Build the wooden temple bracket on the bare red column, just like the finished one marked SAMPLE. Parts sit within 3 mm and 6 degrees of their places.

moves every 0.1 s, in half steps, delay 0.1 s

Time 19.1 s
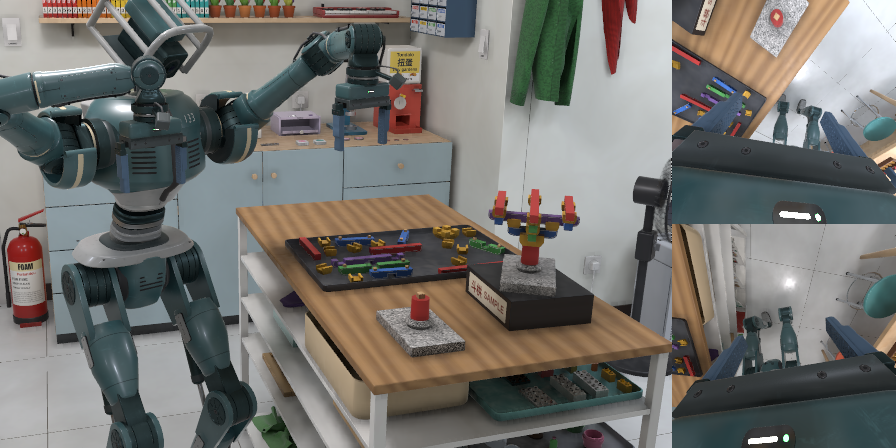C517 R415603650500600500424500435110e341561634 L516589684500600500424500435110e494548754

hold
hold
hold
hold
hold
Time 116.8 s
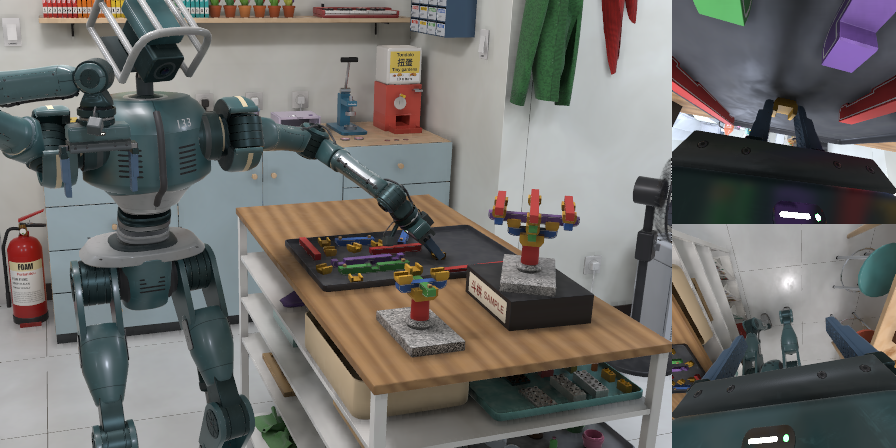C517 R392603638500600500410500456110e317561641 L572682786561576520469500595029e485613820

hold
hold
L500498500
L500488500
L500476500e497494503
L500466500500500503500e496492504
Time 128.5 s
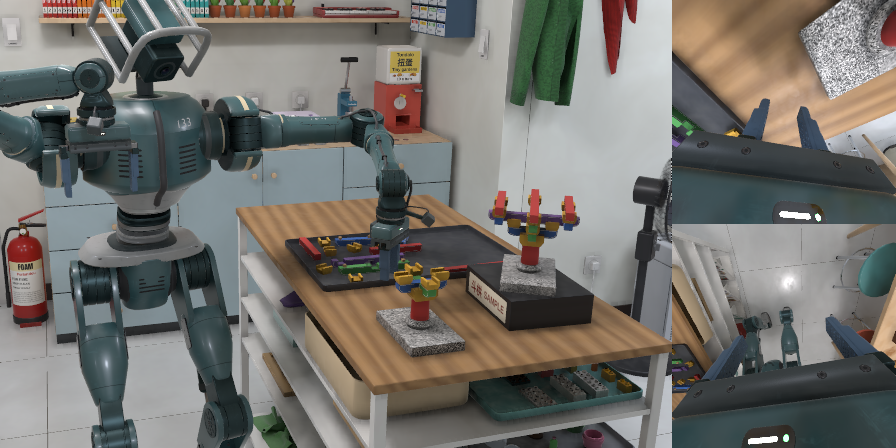C517 R392603638500600500410500456110e317561641 L533668705500600501454501411040e521596777

hold
hold
B501499503
B506497511
B512494521
B519490533
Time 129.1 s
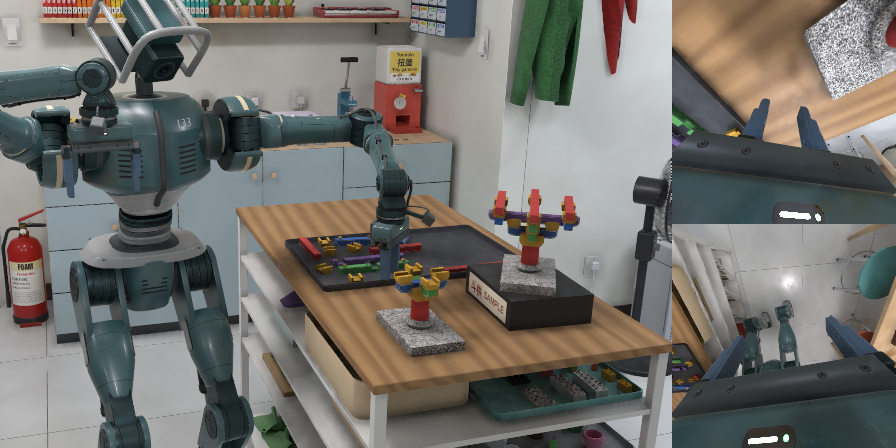C517 R394603637501600500411500454110e318561639 L534668707500600500456500410040e520596777

B525487543
B530485552
B534483560
B538482567
B541481572
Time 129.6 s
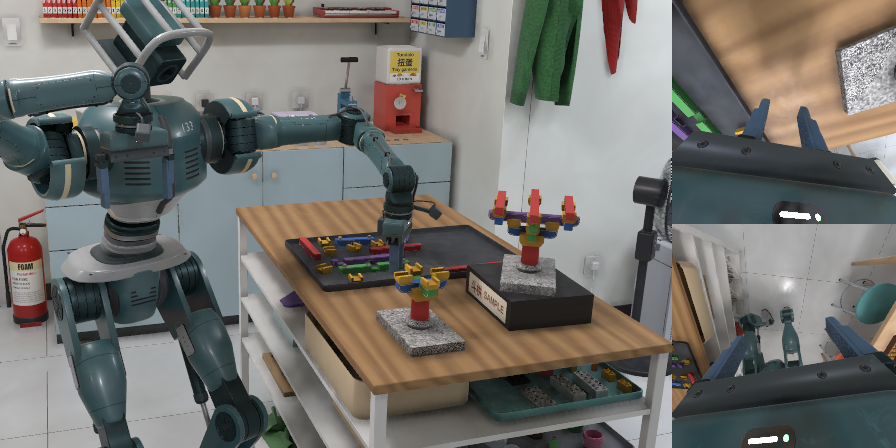C517 R415603622500600500422500437110e338561612 L538668718500600500474501403040e512596784

B543480575
B544479576
B544479576
B542480574
B540481570
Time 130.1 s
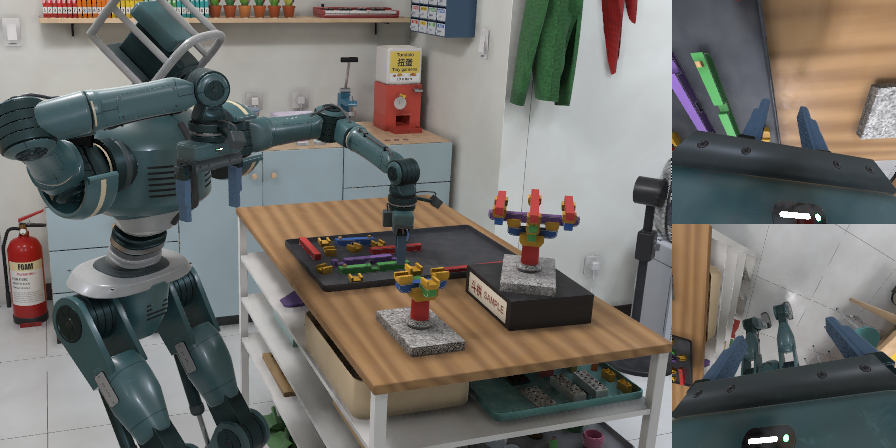C517 R451603607500600500443500418110e380561576 L541668735500600501503501400040e497596791

B537482565
B533484558
B528486550
B523488540
B517491530
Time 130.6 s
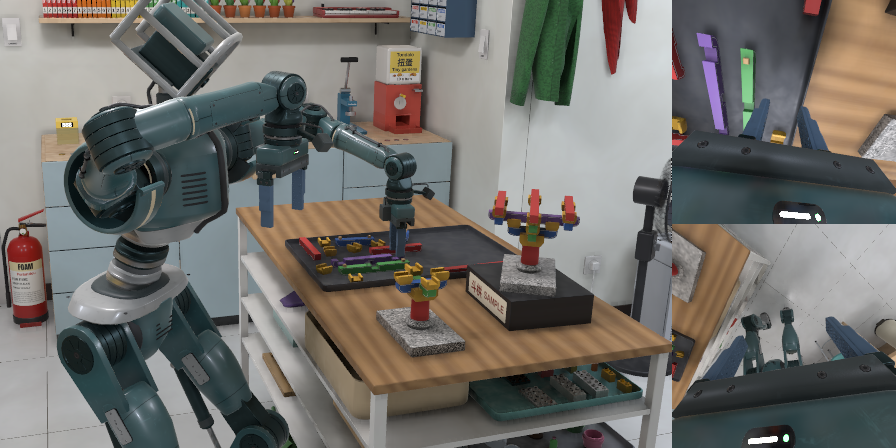C517 R481603604500600500463500407110e421561557 L540668749500600500526501403040e484596794

B511494519
B505498508
hold
hold
hold
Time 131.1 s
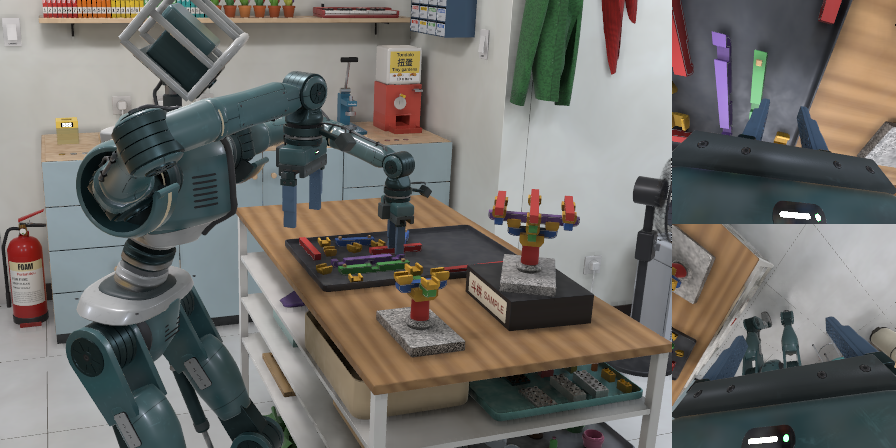C517 R487603605500600500468500405110e433561554 L540668752500600500530501405040e480596794

hold
L490502504500500500493
L478504510
L458510519
L444516525500498500500
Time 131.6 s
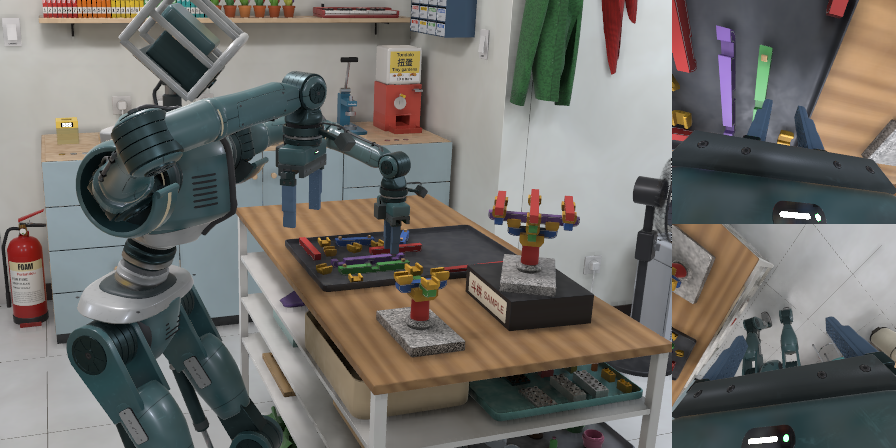C517 R487603605500600500468500405110e432561554 L536669753500600501530501405033e478596795

L440524527
L446530523
L466528513
L488522506
L498512502
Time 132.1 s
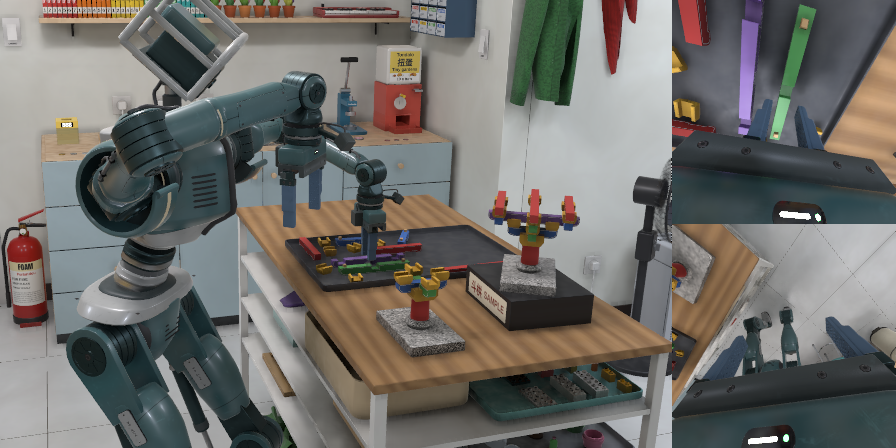C517 R487603605500600500468500405110e432561554 L523676759500600501531501405033e465599800

hold
hold
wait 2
L500506498
L500514498
L500520500
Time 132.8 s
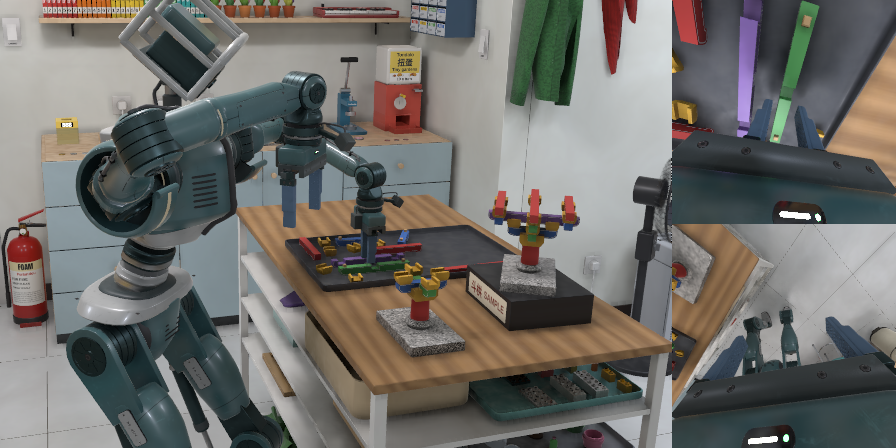C517 R487603605500600500468500405110e432561554 L523678759500600501531501405033e465599800

L500524500
L500520500
L500514500
hold
hold
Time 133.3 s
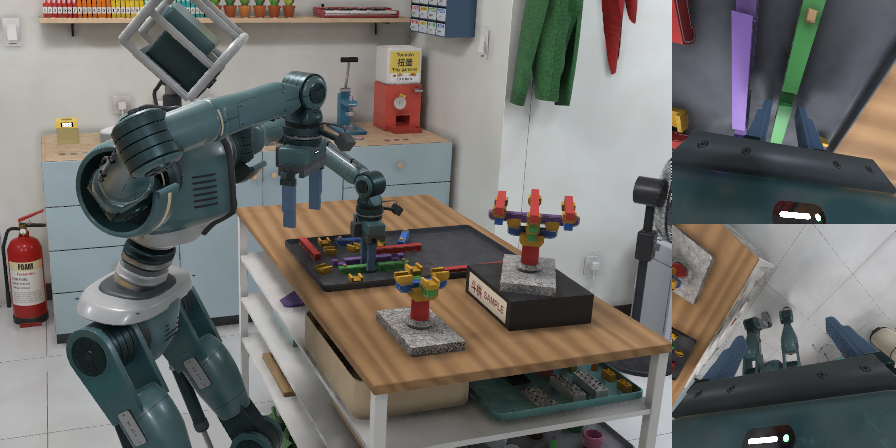C517 R487603605500600500468500405110e432561554 L523683759500600501531501405033e467598799

L502500500500500500481
hold
hold
hold
hold
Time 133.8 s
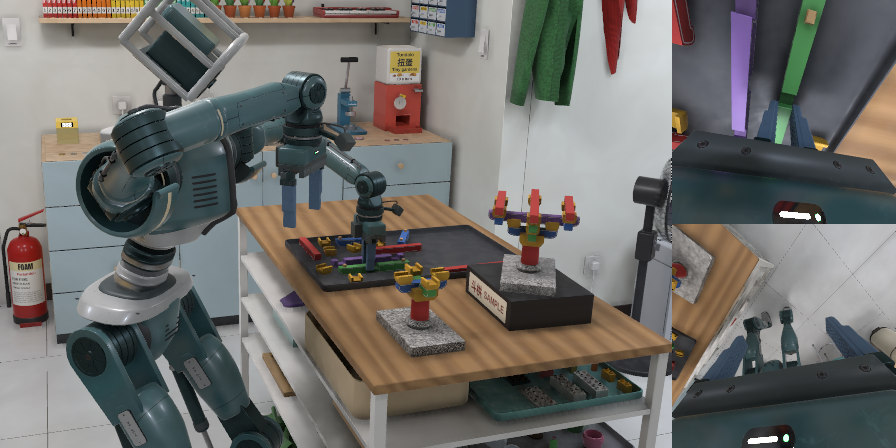C517 R487603605500600500468500405110e432561554 L523683759500600501531501405017e468598799

hold
L500486500500500500496
L500472496
L502454482500508500500
L509442466500518500500
L513442450500526500500
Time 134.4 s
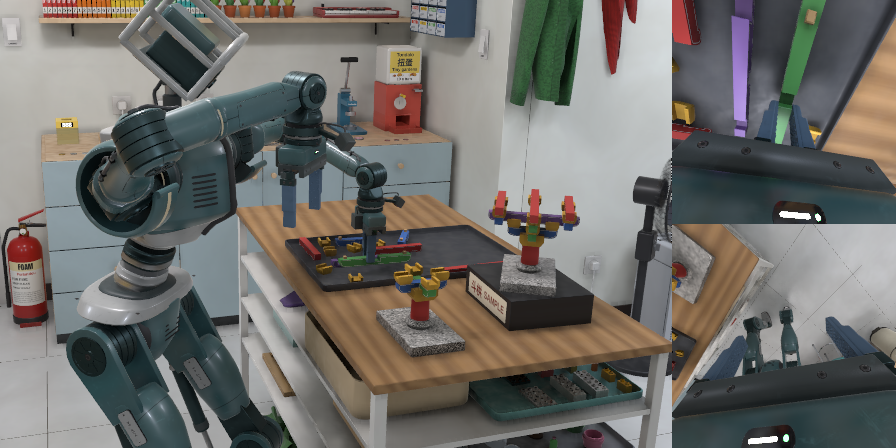C517 R487603605500600500468500405110e432561554 L524675756500600501527501404017e467598799

L515450438500534500500
L517458432500536500500
L519462430500536500500
L519462428500538500500
Re500500500 L519464428498538500500e557478467
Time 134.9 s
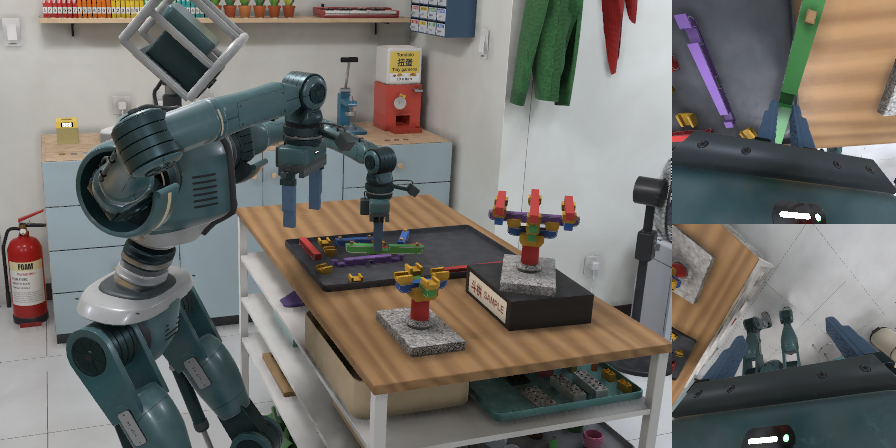C517 R487603605500600500468500405110e432561554 L528662738500600501495501400017e478596795

L517464430498536500500e555472463
L519462430500536500500
L519464430500536500500
L519464428500536500500
L517464428500536500500
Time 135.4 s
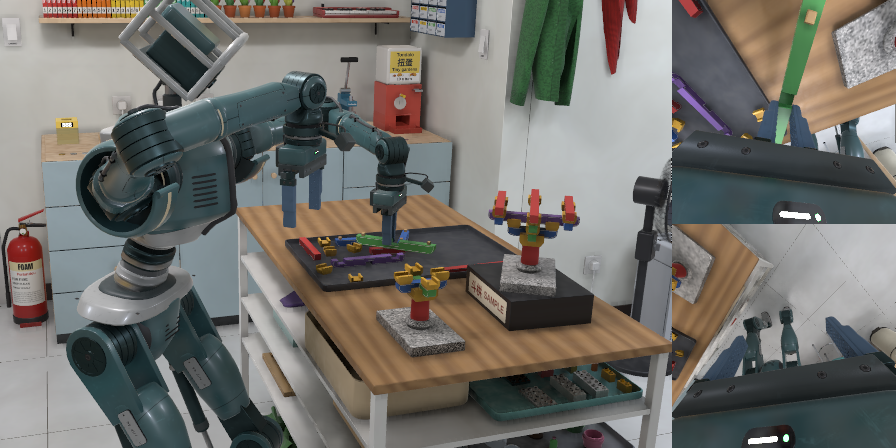C517 R487603605500600500468500405110e432561554 L534652719500600500460500408017e494590784

L517466428500538500500
L519468428498538500500
L519468428498536500500
L519470426500536500500
L519474426500536500500e535478433
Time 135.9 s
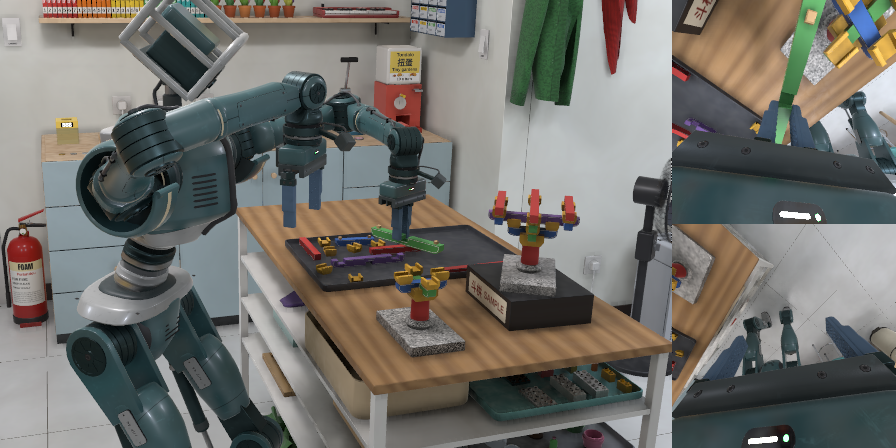C517 R487603605500600500468500405110e432561554 L539643699500600500430500428017e507585768

L519480424500536500500e531480431
L519484424500536498500e529490428
L519494424498536498500e525496430
L519504426498534500500
L515520442500526500500
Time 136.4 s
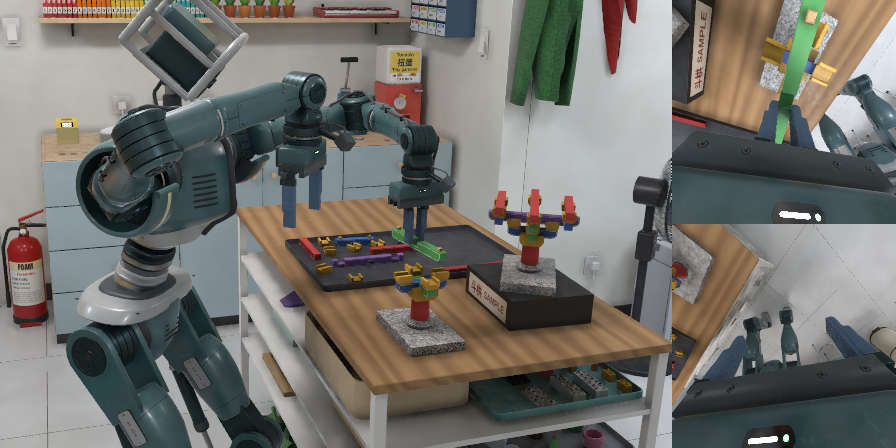C517 R487603605500600500468500405110e432561554 L544639678500600500410500457017e515581749

L511530462500518498500
L506526482
L502520494498502500500
hold
L500502502500500500500
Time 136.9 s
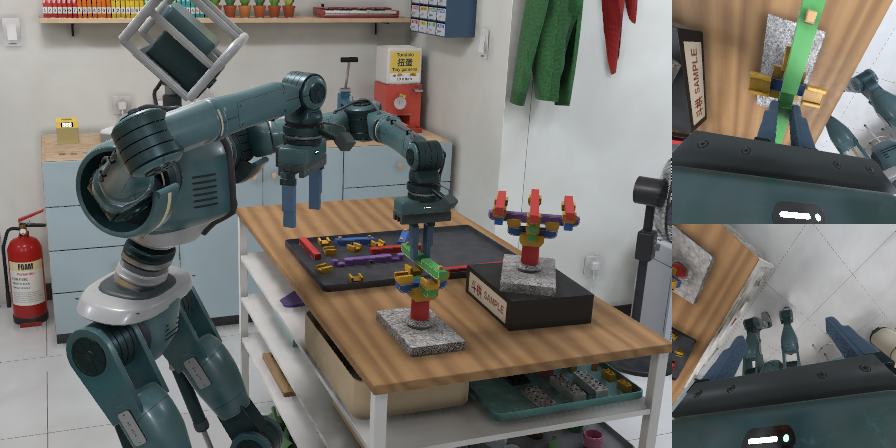C517 R487603605500600500468500405110e432561554 L546645670499600500405499468017e518584739

hold
L500500500
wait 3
L498504500
L496508498500500498500
L498510498
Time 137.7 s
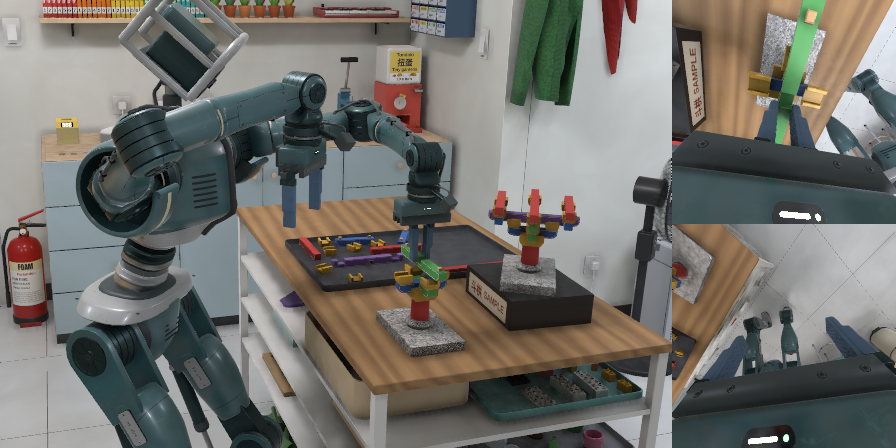C517 R487603605500600500468500405110e432561554 L546646670500600500405500468017e518584739

L500510500
hold
L500504500
L500506500
L500510500
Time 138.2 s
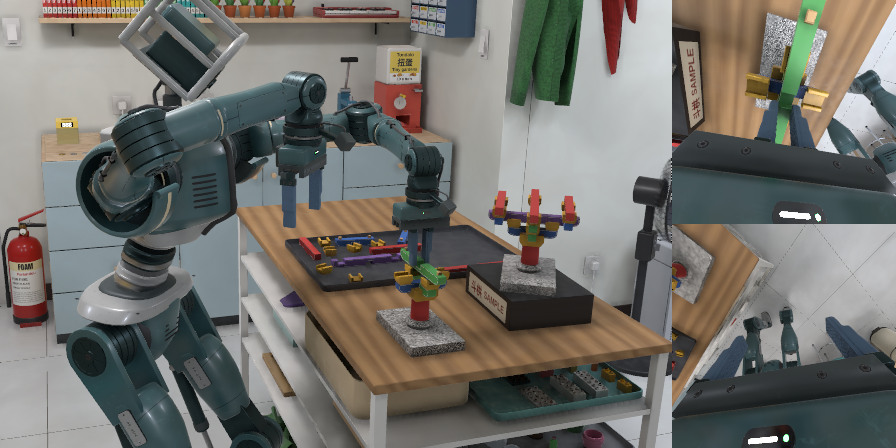C517 R487603605500600500468500405110e432561554 L546648670500600500405500468017e518585739

L500510500
L500510500
hold
L500502500500502500500
hold
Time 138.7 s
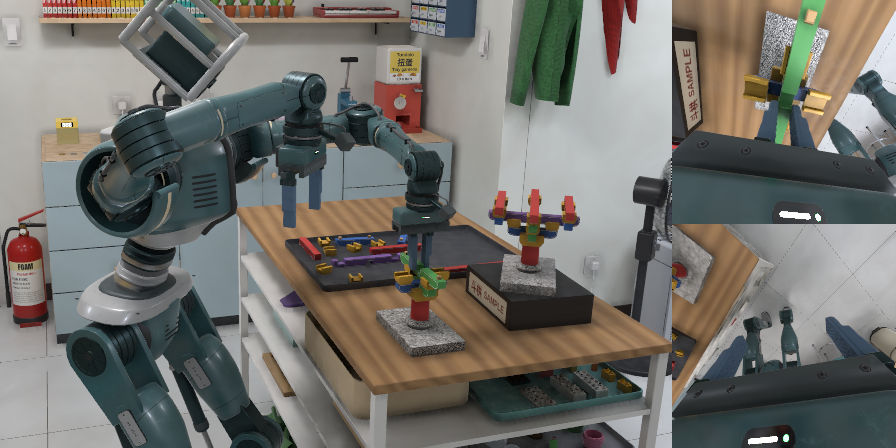C517 R487603605500600500468500405110e432561554 L546650670501600500405500468017e519586739

hold
hold
L500502500500500500510
hold
L500500500
hold
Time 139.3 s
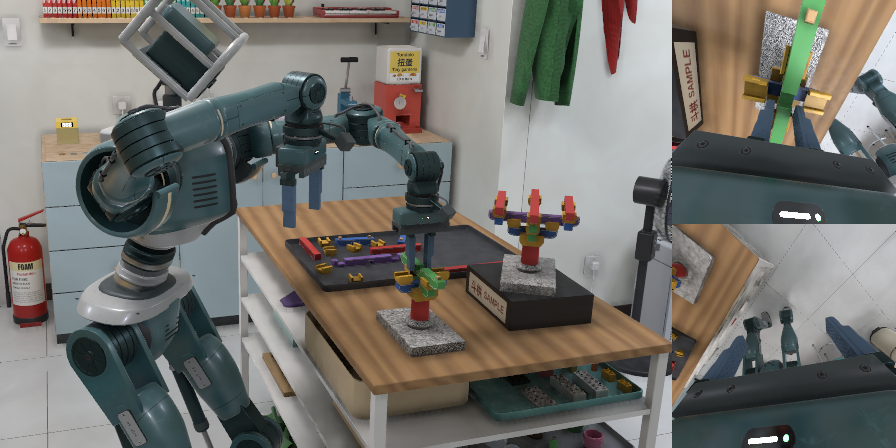C517 R487603605500600500468500405110e432561554 L546650670500600500405500468027e519587739

L500492500
L500480500
L498466508500498500500
L494454522500492500500e492474522
L489456544500484500506e485472542
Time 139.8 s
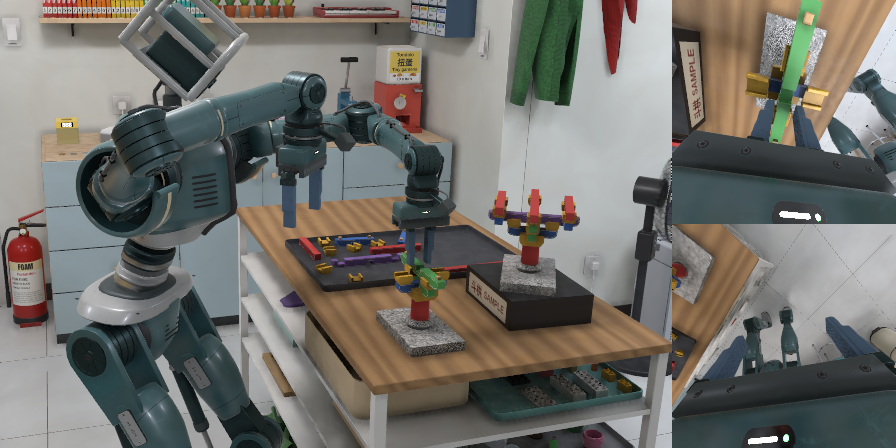C517 R487603604500600500468500405110e432561554 L546646671500600500405500468027e518585740

L481474568500474500500
L479492582500466502500
L477504586500464502500
L477512586502464500500
L477518586502464500500
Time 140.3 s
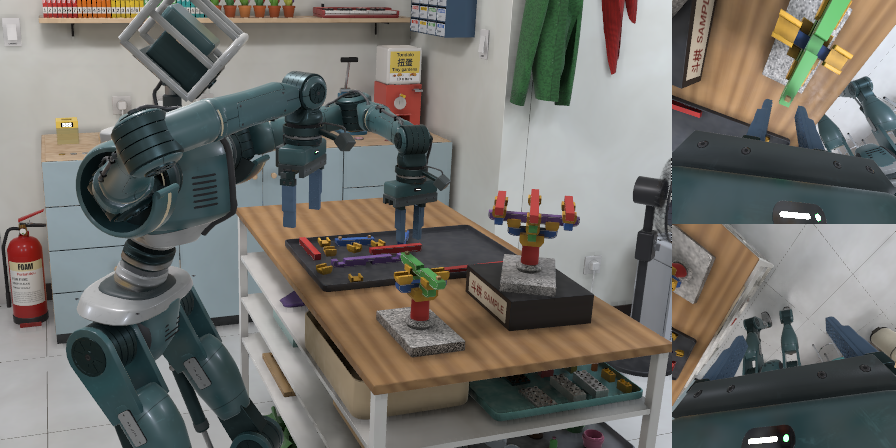C517 R487603605500600500468500405110e432561554 L541640689500600500417500445033e512582758

L479524584500462502500
L479528584500462502500e453512567
L479530582500464500500
L479530580500464500500
L477532582500464502500
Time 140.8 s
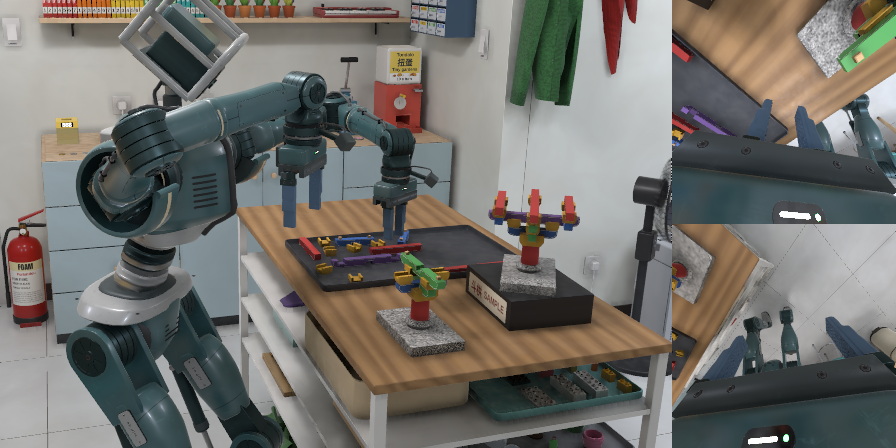C517 R487603605500600500468500405110e432561554 L535647712501600500441500419033e499586778

L477534582500464502500
L479534582502464500500
L479532580502464500500
L479532580500464500500
L479534580500464500500
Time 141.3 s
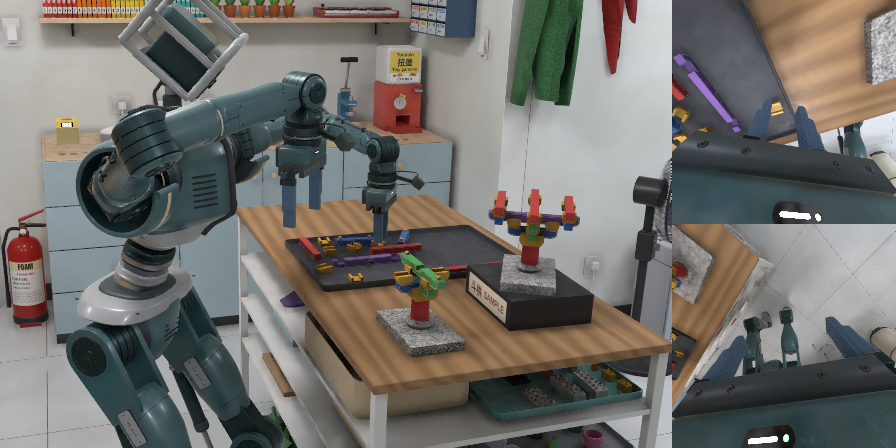C517 R487603605500600500468500405110e432561554 L528656735500600500473500404033e481594793

L479534580500464500500
L479534580500464500500
L479536580502464500500
L479538580502464502500
L481540574500466500500e448514509
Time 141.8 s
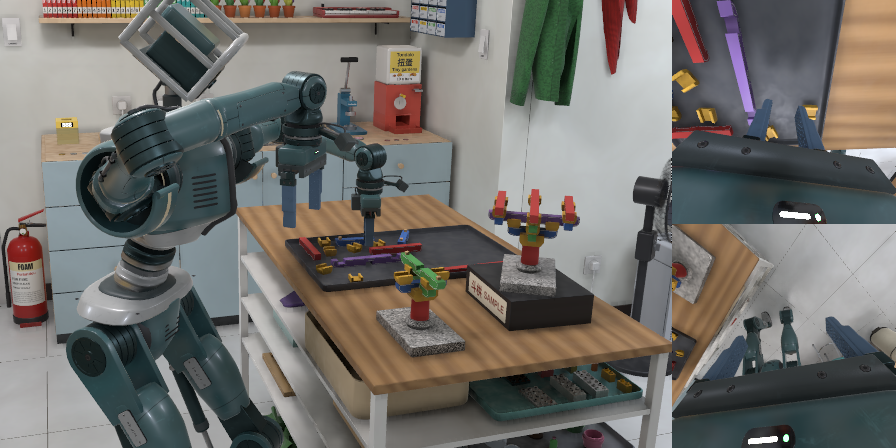C517 R487603605500600500468500405110e432561554 L522666757500600500508500400033e462599801

L483542564500470500500e456514507
L487540546500478500500
L494534526
L498520510500496500500
L500508502
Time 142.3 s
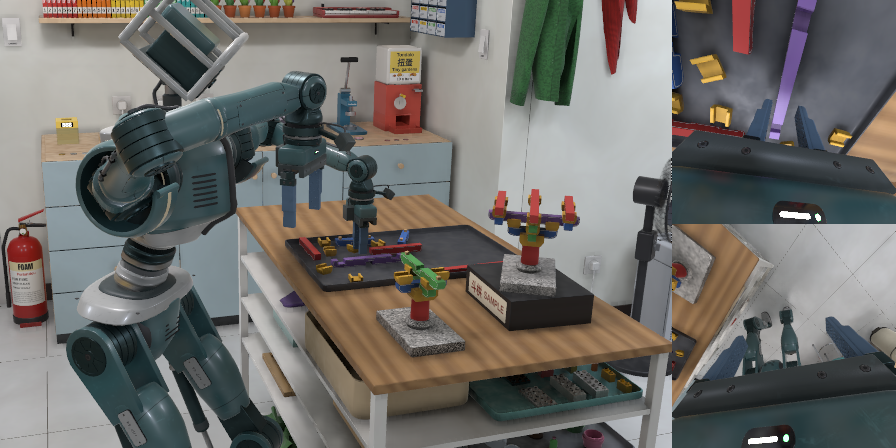C517 R487603605501600500468500405110e432561554 L518676772500600500531500405033e453601802

hold
hold
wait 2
L500504498502502500500
L500510498
L502518500
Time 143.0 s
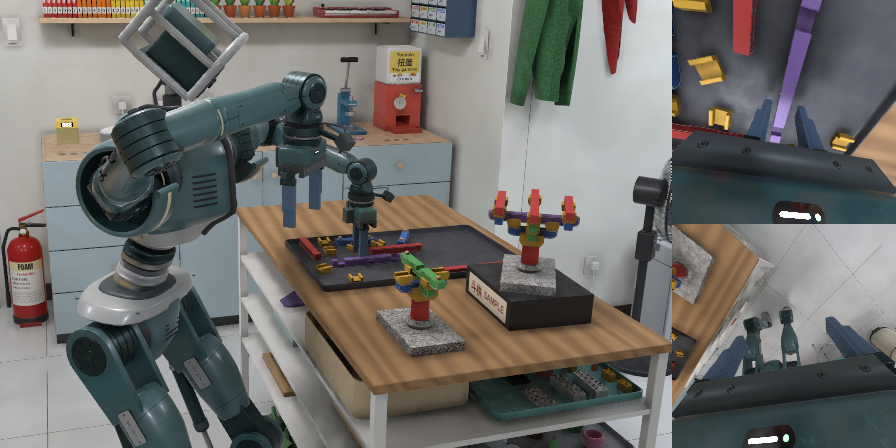C517 R487603605500600500468500405110e432561554 L518678772500600500531501405033e454601802

L502522500500500498500
L500518500
L498512500
hold
hold
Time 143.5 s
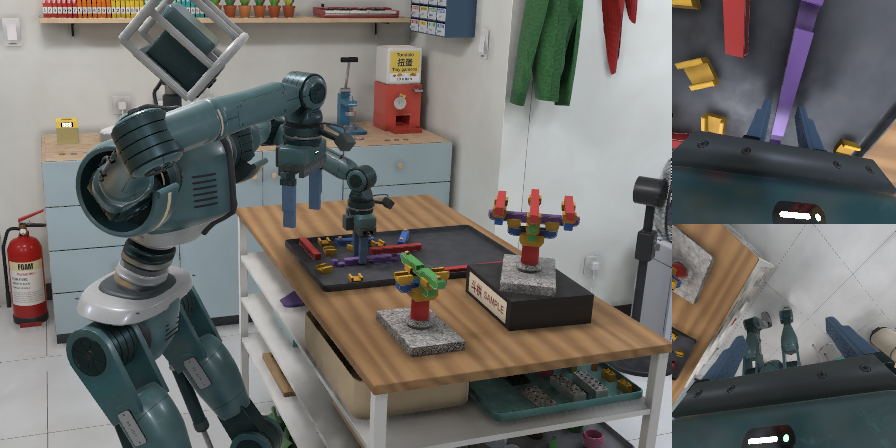C517 R487603605500600500468500405110e432561554 L518682772500600501531501405033e455601802

L500500500500500500481
hold
hold
hold
hold
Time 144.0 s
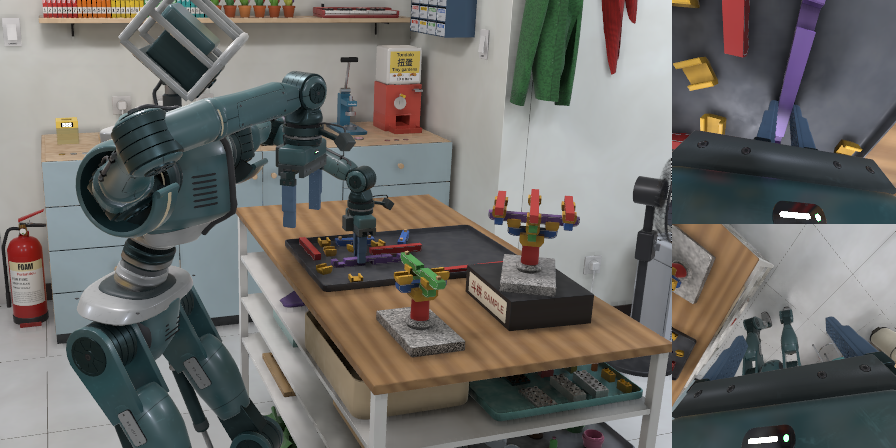C517 R487603605500600500468500405110e432561554 L518683772500600501531501405017e455600802

hold
L500486500500500500496
L502470496
L506452478
L509440456
L513440432
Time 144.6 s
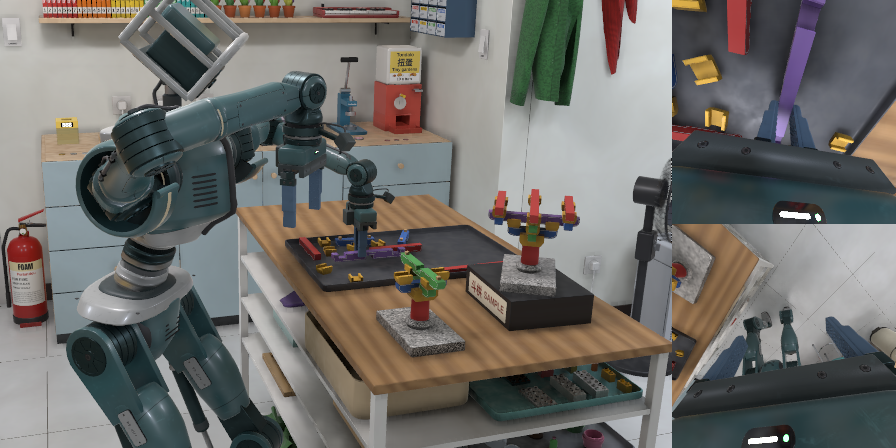C517 R487603605500600500468500405110e432561554 L519676770501600501531500405017e454600802

L517446416
L522452408
L522456406
L520456404
L522456404
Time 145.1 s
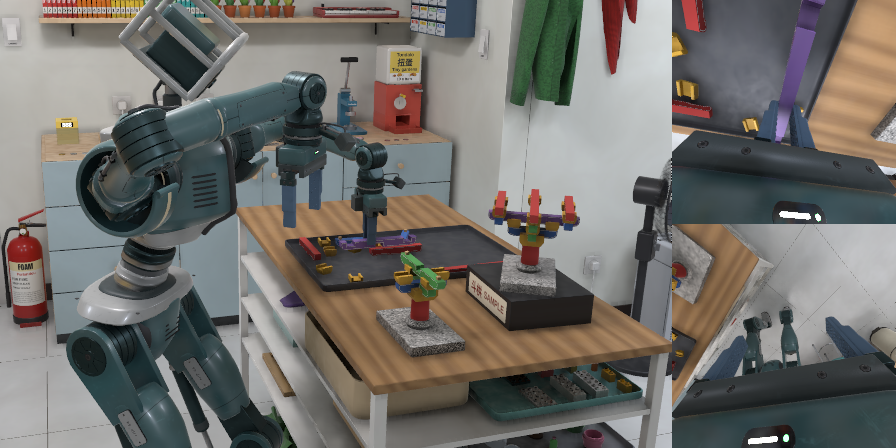C517 R487603605500600500468500405110e432561554 L524662748500600501531501405017e470597798

L522458404e581472453
L522458404e579466449
L522458404e575466443
L520458404e571466435
L520460404e565466431
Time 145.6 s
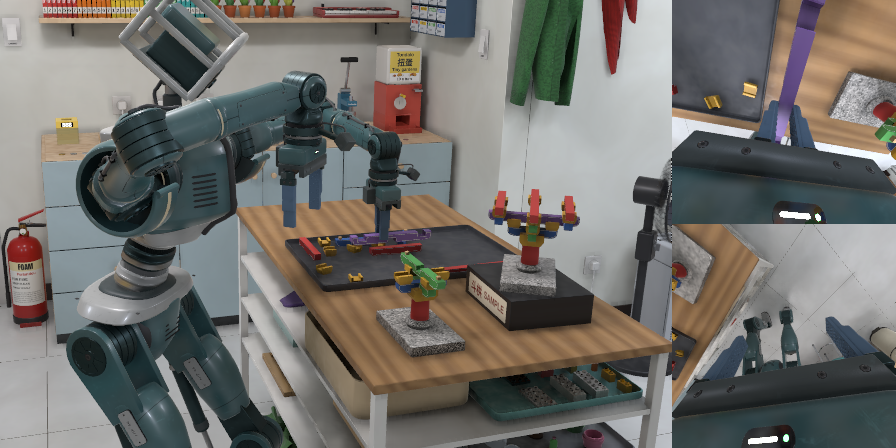C517 R487603605501600500468500405110e432561554 L530650721500600501531501405017e492589785

L522462402498500500500e561466423
L522464400
L522468400
L522474400
L522482400
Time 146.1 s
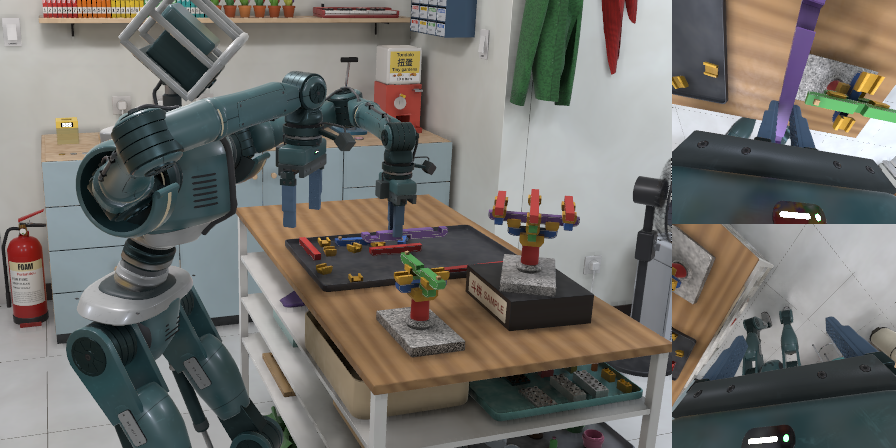C517 R487603605500600500468500405110e432561554 L536640693500600501531501405017e509581763

L522492398
L522504402e526494406
L517518424
L511528450
L506528476
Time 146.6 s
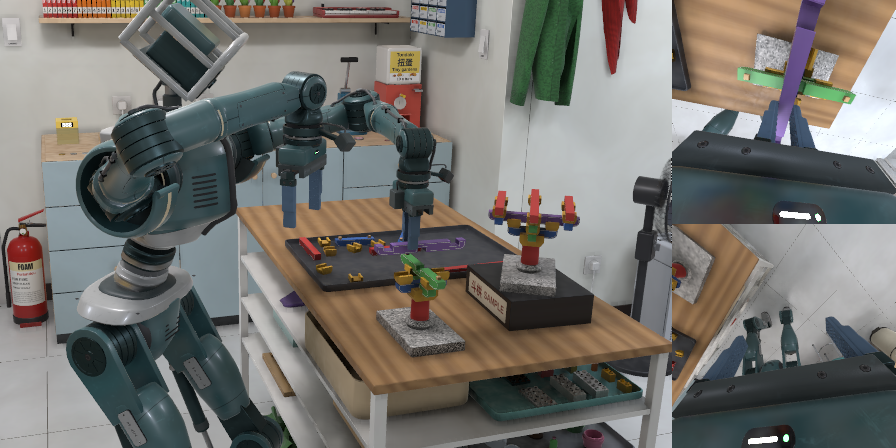C517 R487603604500600500468500405110e432561554 L541639667500600501531501405017e517579738

L502522494
hold
hold
L502500502
hold
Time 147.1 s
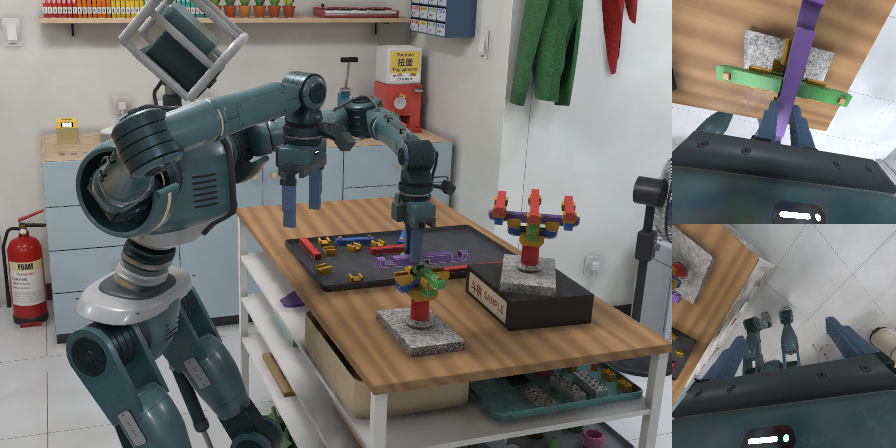C517 R487603605500600500468500405110e432561554 L542643664500600500531500405017e518581735

hold
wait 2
L498504500502498498500
L498506500
L498506500
L500504500500498500500
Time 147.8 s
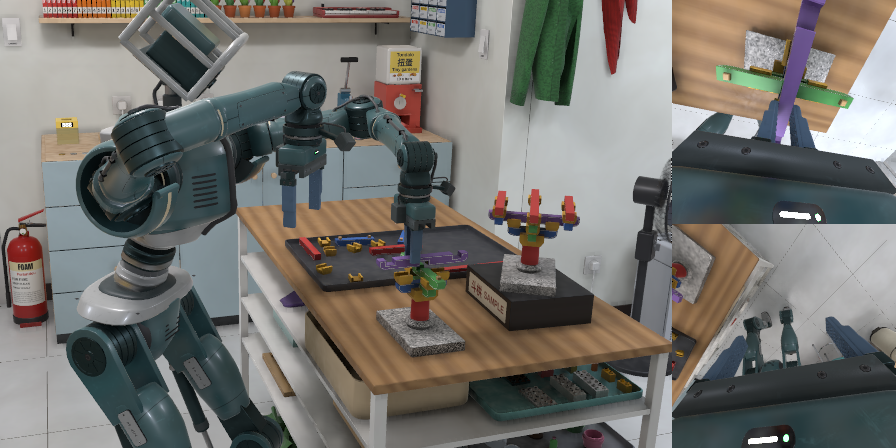C517 R487603605500600500468500405110e432561554 L542644664501600501532501405017e518581735

L500506500
L500508500
L500512500
L500512500
L500512500
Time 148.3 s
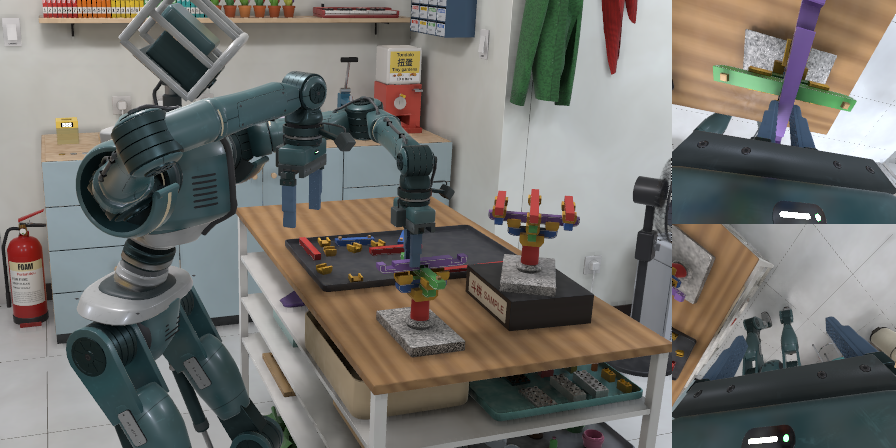C517 R487603605500600500468500405110e432561554 L542647664501600501533501405017e519582735

L500512500
L500512500
L500512500
L500508500500502500500
hold
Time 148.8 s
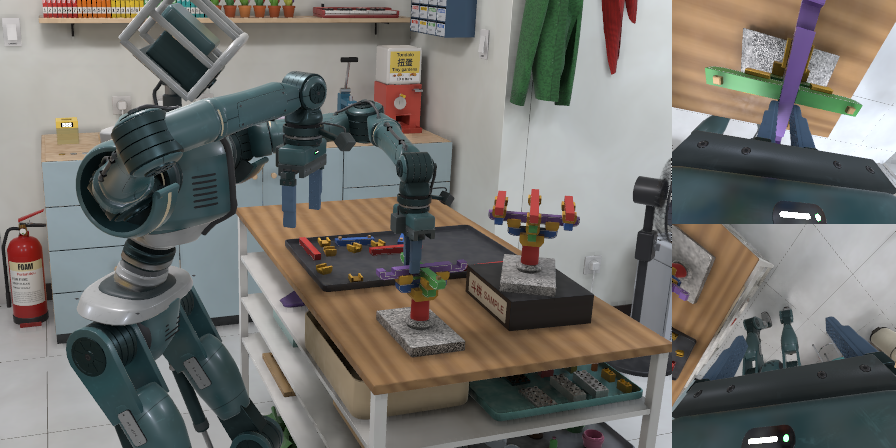C517 R487603605500600500468500405110e432561554 L542650664501600501533501405017e519584735

hold
hold
hold
L500500500500500500510
hold
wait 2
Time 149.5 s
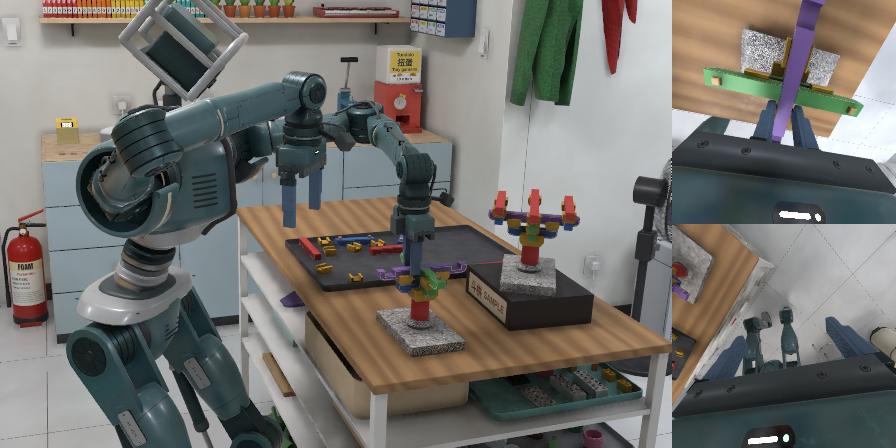C517 R487603605500600500468500405110e432561554 L542650664501600501532501405027e519584735

L500494500
L500480500
L500466510
L496456528e492474528
L493458556500502500506e485474554
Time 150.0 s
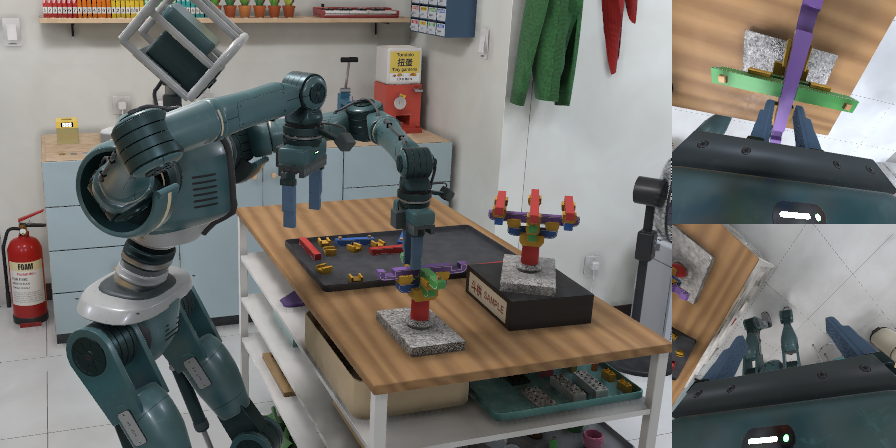C517 R487603604500600500468500405110e432561554 L542646665501600501532501405027e519583736

L489472584e479486578
L486488600
L486498606500502502500
L486506606
L486512604502502500500
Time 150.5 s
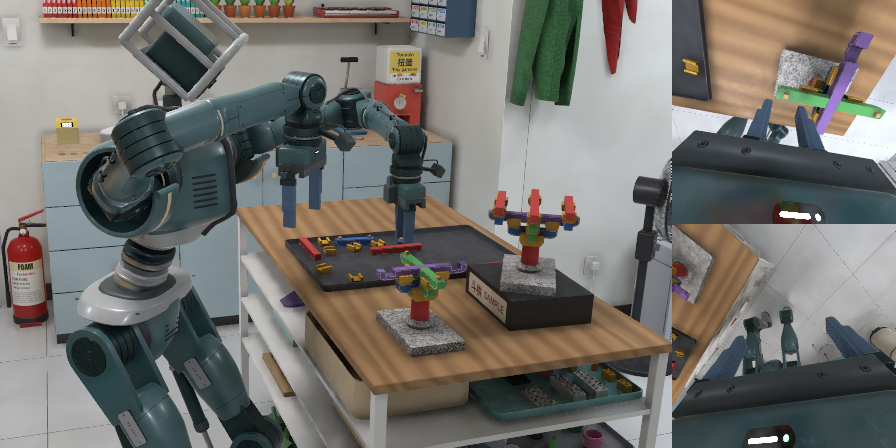C517 R487603605500600500468500405110e432561554 L539640688501600501530500405033e512580758

L486516604502502500500
L486518604e443518579
L486522604500502502500
L486524602
L486526602502502500500
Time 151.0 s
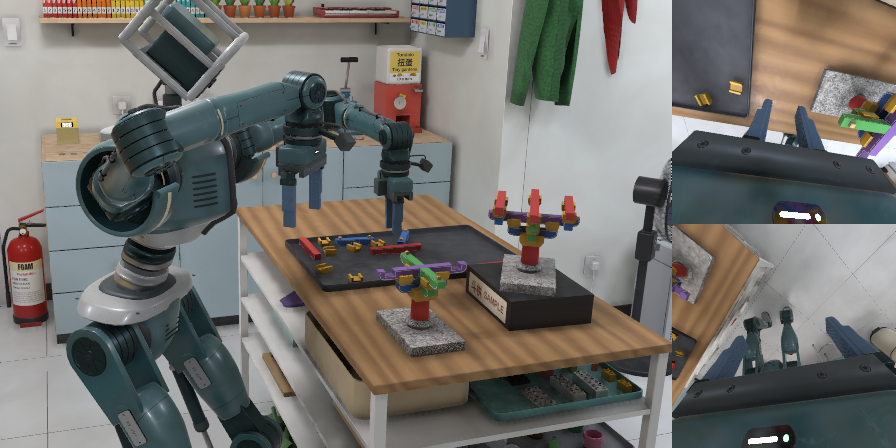C517 R487603605501600500468500405110e432561554 L535644717501600500529500404033e496586781

L486528602502502500500
L486528602500502500500
L486528602500502500500
L488528602502502500500
L488530602502502502500
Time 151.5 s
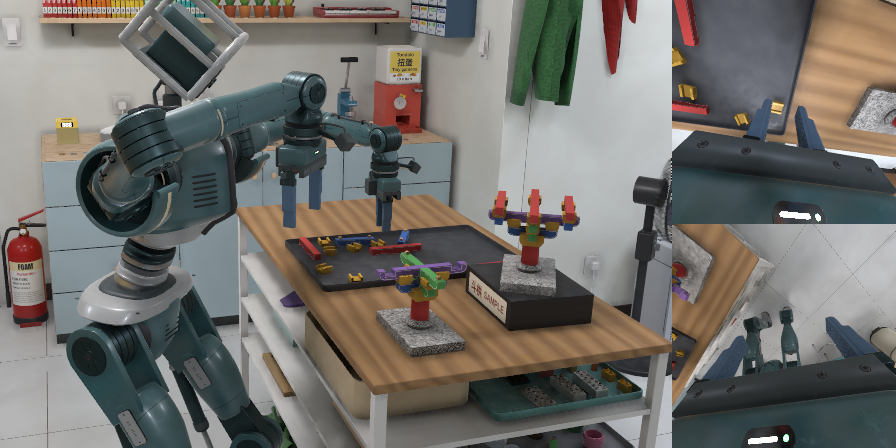C517 R487603605500600500468500405110e432561553 L531652745501600500527500404033e475595796

L486530602e434526519
L486528602500502500500
L486528600
L486530600502502500500
L488528602502502500500
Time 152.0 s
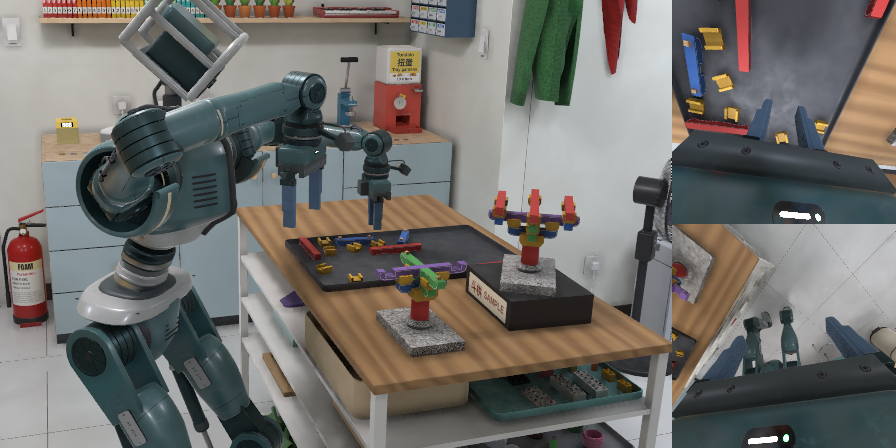C517 R487603605500600500468500405110e432561554 L527660774500600500525500403033e458601802

L486528602500502500500e466512503
L486530600500502500500e474514502
L486532600
L488534592502502500500
L491538576
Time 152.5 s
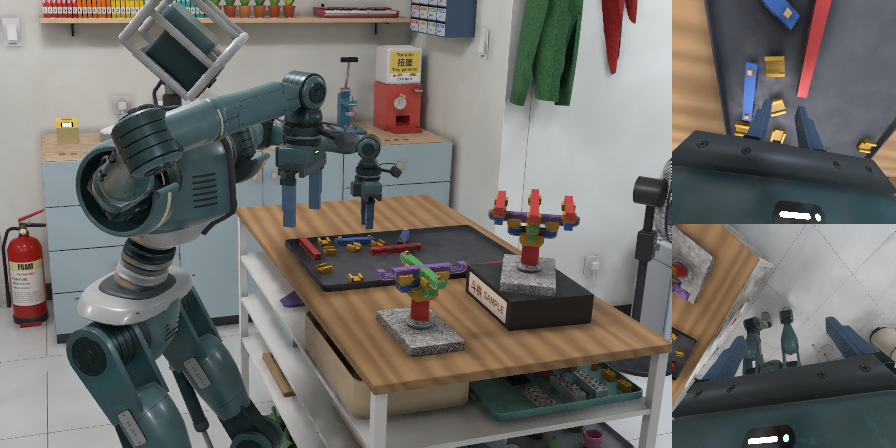C517 R487603605501600500468500405110e432561554 L523668802500600500523500403033e449604803

L493536552
L496530526
L500518508
L502508502
L500502500500502500500
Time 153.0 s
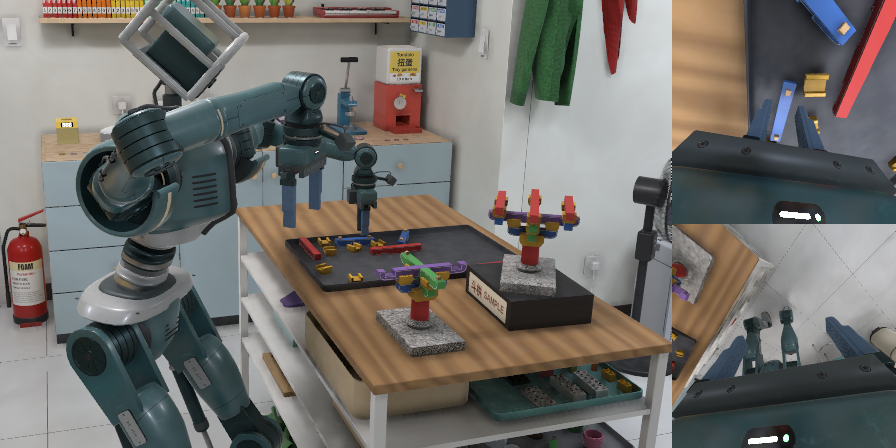C517 R487603605500600500468500405110e432561554 L521677814500600501522501402033e450603803

hold
hold
hold
L500504500
L500510498
L500518498500500498500
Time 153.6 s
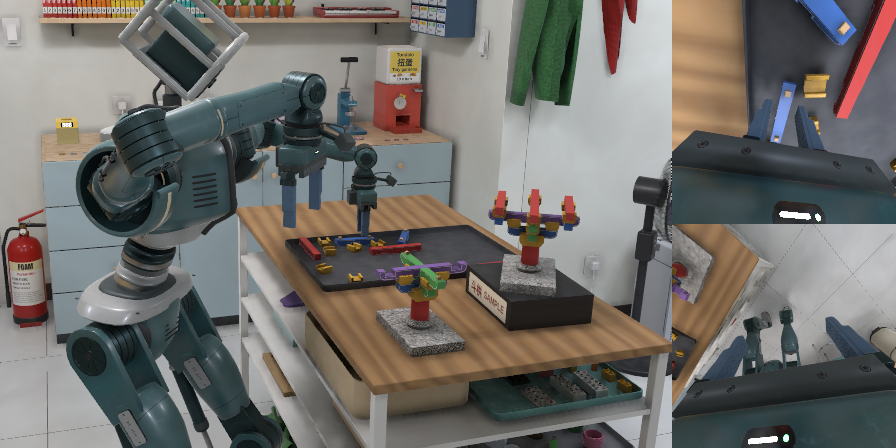C517 R487603605500600500468500405110e432561554 L521677814500600501521501402033e450603803

L500522498
L500518500
L500512500
L500508500
hold
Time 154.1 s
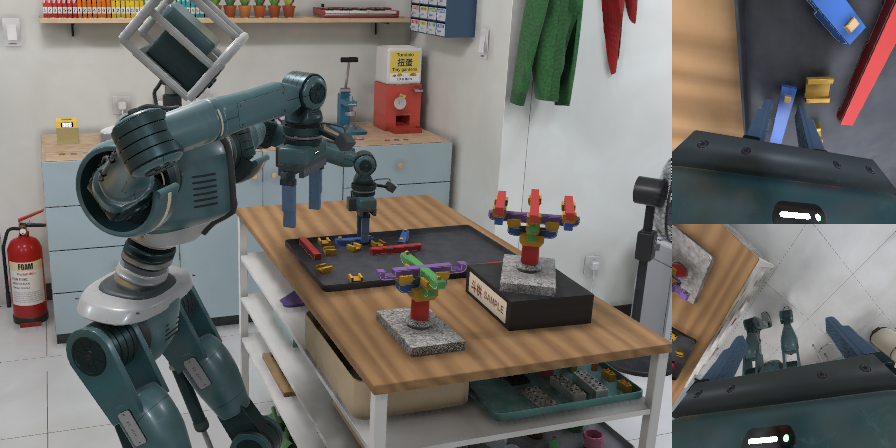C517 R487603605500600500468500405110e432561554 L521682814500600501521501402033e451603802

hold
L500498500500500500481
hold
L500500500
hold
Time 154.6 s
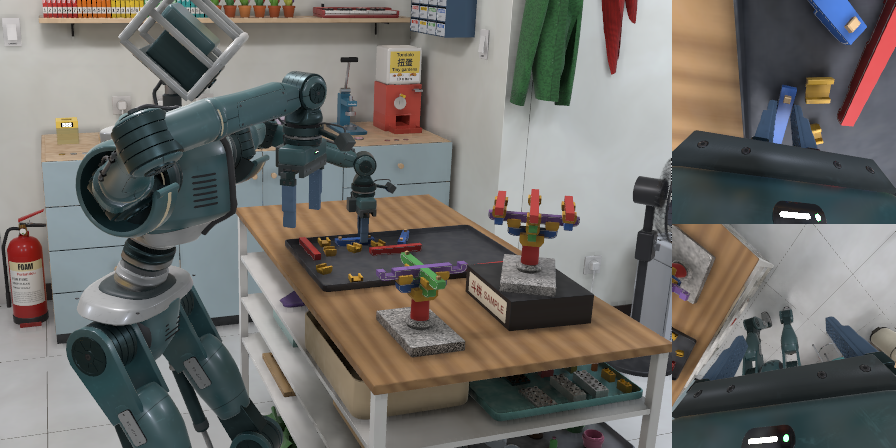C517 R487603605500600500468500405110e432561554 L521682814500600501521501402018e451603802

hold
hold
L500488500500500500496e494508500
L500474496
L506458480500506500500
L513448458500512502500
